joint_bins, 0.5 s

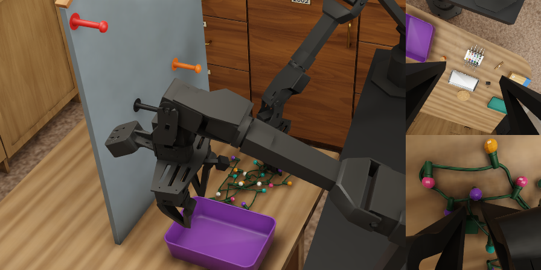R joints 49 39 97 2 43 55, 351 -129 18, 0 4 -100, 14 99 3, 18. L joints -1 -18 85 2 113 2, 301 469 455, -1 -3 -100, -5 100 -3, 66. Camera -32 1136 1177, 32 -72 -62, -93 -35 -8

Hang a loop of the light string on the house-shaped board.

128 131 128 128 127 128 0 128 128 128 128 128 128 255
